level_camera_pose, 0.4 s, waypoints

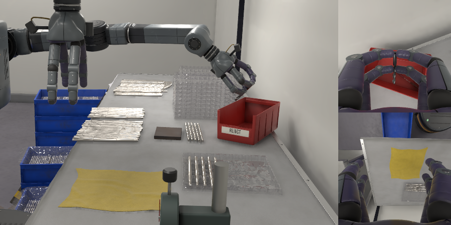R -226 227 1084, 0 100 2, -4 -2 100, 151, tips 22 -87 176, 22 87 176, -22 87 176, -22 -87 176. L 313 333 1711, 78 62 -7, -28 26 -92, 2, tips 22 11 155, 22 -10 156, -22 -11 156, -22 11 156. Camera 521, 1 25 97, 100 -3 0
R444557521500600502496498600151t500500500i500500500m500500500r500500500 L578583678578562493472526408002t500500500i500500500m500500500r500500500

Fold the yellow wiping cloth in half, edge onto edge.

R441574517499600508474492596151 L578583678578562493472526408001t500498499i500506497m500508496r500491495
